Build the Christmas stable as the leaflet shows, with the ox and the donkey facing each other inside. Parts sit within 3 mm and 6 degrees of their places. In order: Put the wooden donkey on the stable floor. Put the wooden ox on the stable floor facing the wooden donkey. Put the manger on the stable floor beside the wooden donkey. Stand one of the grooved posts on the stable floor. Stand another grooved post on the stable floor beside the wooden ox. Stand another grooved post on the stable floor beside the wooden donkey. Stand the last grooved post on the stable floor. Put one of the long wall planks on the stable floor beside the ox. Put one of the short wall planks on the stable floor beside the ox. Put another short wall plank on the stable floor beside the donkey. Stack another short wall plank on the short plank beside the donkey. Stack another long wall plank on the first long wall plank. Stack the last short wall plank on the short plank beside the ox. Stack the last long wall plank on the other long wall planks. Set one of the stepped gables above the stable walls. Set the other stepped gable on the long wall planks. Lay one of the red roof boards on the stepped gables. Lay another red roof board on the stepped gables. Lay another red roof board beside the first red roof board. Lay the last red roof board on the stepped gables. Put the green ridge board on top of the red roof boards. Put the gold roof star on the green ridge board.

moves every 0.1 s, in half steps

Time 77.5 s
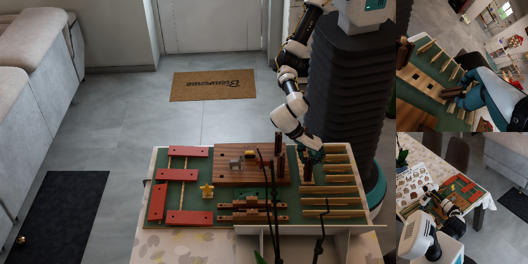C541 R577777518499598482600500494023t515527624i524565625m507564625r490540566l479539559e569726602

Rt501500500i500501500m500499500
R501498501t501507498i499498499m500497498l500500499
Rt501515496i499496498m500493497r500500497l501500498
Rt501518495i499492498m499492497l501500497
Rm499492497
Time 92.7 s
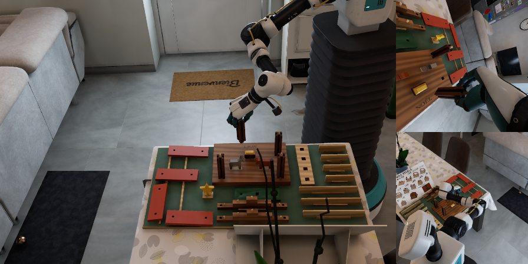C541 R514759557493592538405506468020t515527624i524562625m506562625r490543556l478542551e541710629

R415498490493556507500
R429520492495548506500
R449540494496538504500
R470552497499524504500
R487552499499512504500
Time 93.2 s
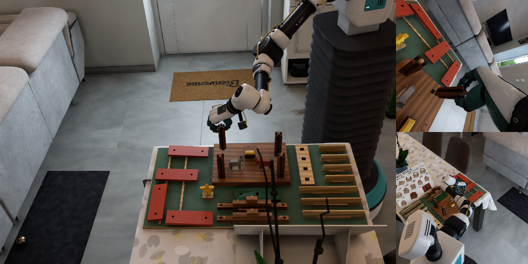C541 R497765555504594534400502507020t515527624i524562625m506562625r490543556l478542551e552718613

R500538500
R503518500t500515496i499494498m500492497
R504504501t500512497i500496499m500493497
hold
R504498501
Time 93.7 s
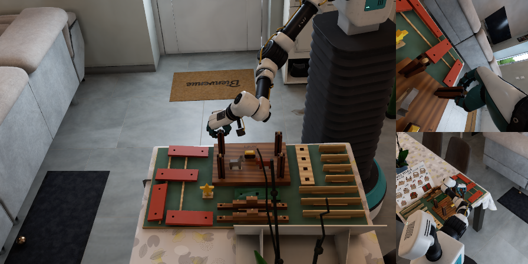C541 R496770555504594534400501508021t515527624i524563625m506563625r490543556l478542551e555720611

hold
hold
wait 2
R502494504
R503494506
R502494504500502500500
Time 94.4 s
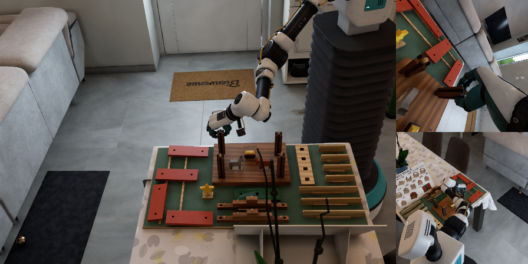C541 R497771555503594534400501508021t515527624i524563625m506563626r490543556l478542551e555720611

hold
hold
R503496503
hold
R503496503
R504498501501502501500
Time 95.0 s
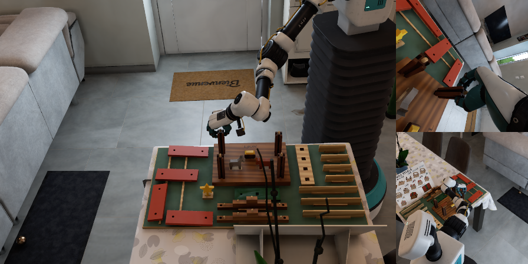C541 R497770555504594534400501509021t515527624i524563625m506563626r490543556l478542551e555720611

R504502501
R504506501500502500500
R503510500
R503512500
R504512501
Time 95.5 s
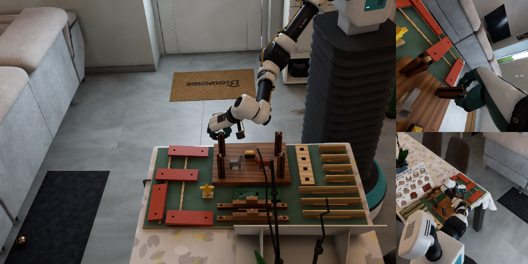C541 R497774555504594534400501510021t515527624i524563625m506563625r490543556l478542551e557720609

R503510503
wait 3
Rt500506499i499498500m500496499
Rt499500500i500499500m500499500
Rt500498500i500502500m500502500
Rt500496500i500504500m500504500
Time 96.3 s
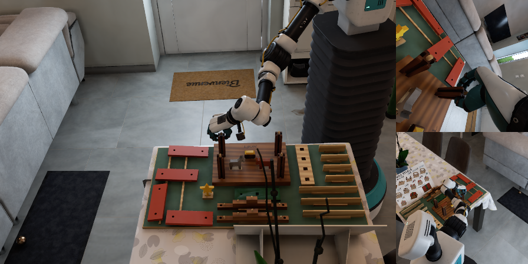C541 R497775555504594534400501510024t514525625i524564626m506564626r490543556l478542551e558721608

Rt500495500i500508500m500508500r500499502l500499501
Rt501496500m500507500r500496504l500499504
Rt501499500m500504500r500499505l500499503
Ri500501500r500499503l501499505
Rt500501500r500501504l500500503
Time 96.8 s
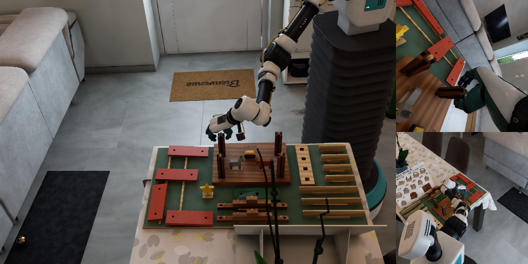C541 R497775555504594534400501510035t515522625i524571626m506571626r490541560l478540555e558721609

R501494501t500501500l500500503
R501480501r500501503l500500502
R501456501r500500502
R503436503t500506500i500494500m500494500r500499503l501499502
R507426501499498501500
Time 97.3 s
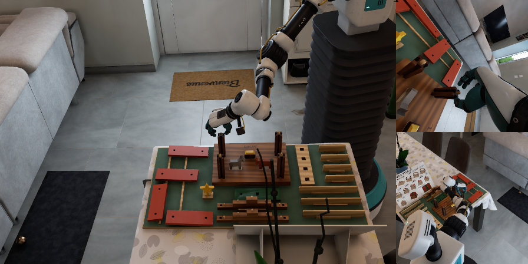C541 R497768555504594534400500510032t515523625i524570626m506570626r490541565l478540559e555719610

R520430493499492501500t500503500i500497500m500497500
R539440478497484500500t500506499i499497499m500497499r500499500
R563458460494472497500t500501500i500499500m500499500
R588474445491460498500i500499500m500499500
R604490435490452499500
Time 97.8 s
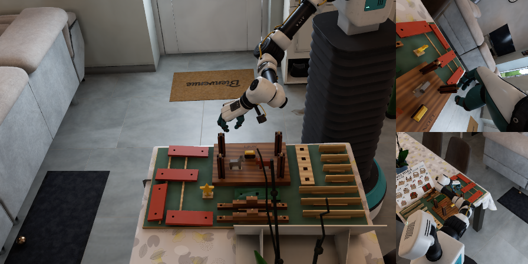C541 R511756546496596529401500487021t515529624i524565625m506565626r490540566l479539560e552718614

R613502429489450498500
R613510427490448496500
R608516428490448496500
R608520428488448495500
R607518430490448493500
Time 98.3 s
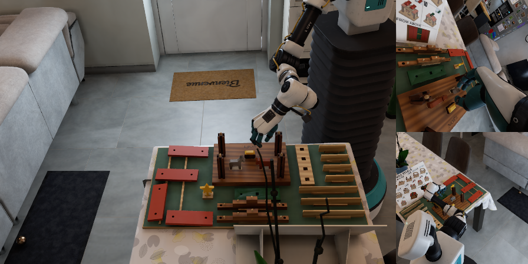C541 R538760527489598517417500445021t515529625i524565625m506565626r490540566l479539560e567731611

R609518431490448493500
R611518428490448491500
R607520430490450491500
R608520428492448490500
R606524431492448490500
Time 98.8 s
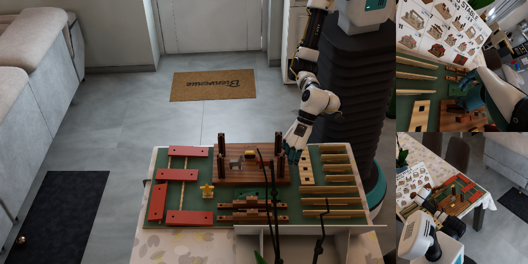C541 R565765508491599505450500413021t515529625i524565625m506565626r490540566l479539560e585737605

R604528430494450489500
R600540434495452487500
R596554436497454489500
R580570448497460492500
R560578460498470493500
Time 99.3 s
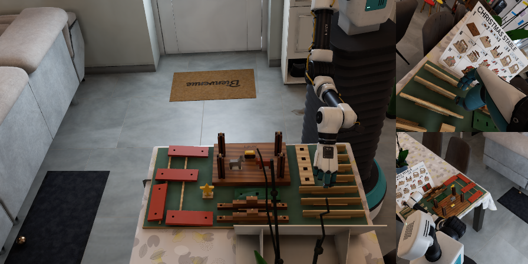C541 R589779491498600501487500401021t515529625i524565625m506565626r490540566l479539560e599735596

R537576477497482494500
R518560489497492497500
R506540500499498499500
R500518503
hold
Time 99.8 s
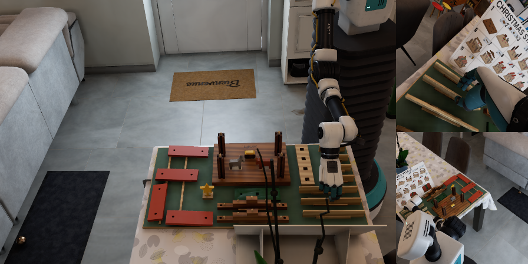C541 R592791489500600500493500400021t515529625i524565625m506565626r490540566l479539560e603732592

R500498503500500500500
hold
R500496503
hold
R500500503
R500514503
R499528504501500499500
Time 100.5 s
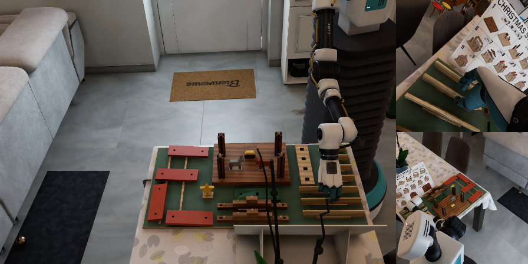C541 R592793489500600500493500400021t515529625i524565625m506565626r490540566l479539560e603732592

R500538503
R499534501500500500500
R501522501
hold
hold
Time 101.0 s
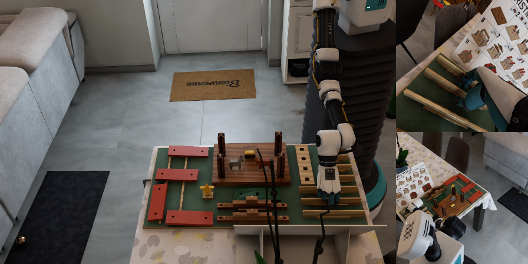C541 R592800489500600501493501400021t515529625i524565625m506565626r490540566l479539560e604730589

Rt500505500i500495500m500494500
hold
Rt500505500i500494500m500494500
Rt500505500i500494500m500494500
Rt500505500i500494500m500494500
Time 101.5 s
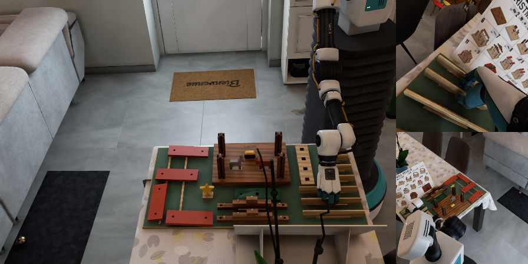C541 R592799489500600500493500400007t515535625i524557626m506557626r490540566l479539560e604730589

Rt500505500i500494500m500494500
Rt500505500i500494500m500494500
Rt500505498i499498499m500498498
Rt501509496i499497498m499497497r500501498l500500498
Rt501513495i498496497m499495496r500500497l501500497
